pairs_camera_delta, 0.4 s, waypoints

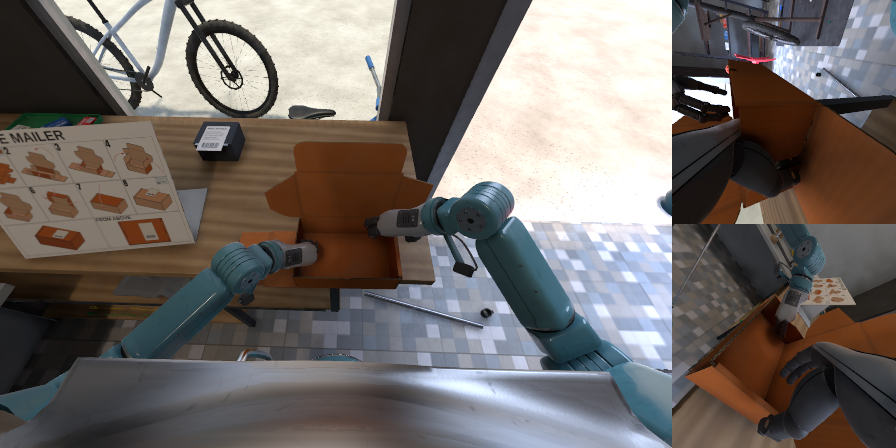R 125 26 568, 9 26 96, -98 -16 13, 62, tips 15 8 124, 21 86 125, 4 85 126. L -89 56 645, -11 -18 98, -99 0 -11, 0, tips 17 -36 124, 22 -47 125, 5 -49 125. Base. Head 1 57. Camera 593, 0 -54 -84

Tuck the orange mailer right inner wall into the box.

R: position x=-35 y=+3 z=-6 rotation rx=-7.2 ry=+7.9 rz=+21.8 grip=+10 thumb thumb_x=+0 thumb_y=-5 thumb_z=-1 index index_x=+0 index_y=+5 index_z=-1 middle middle_x=+0 middle_y=+6 middle_z=-1 | L: position x=-1 y=+6 z=+6 rotation rx=-1.2 ry=-0.3 rz=+0.3 thumb thumb_x=+2 thumb_y=-29 thumb_z=-13 index index_x=-3 index_y=+15 index_z=-7 middle middle_x=+0 middle_y=+6 middle_z=-3
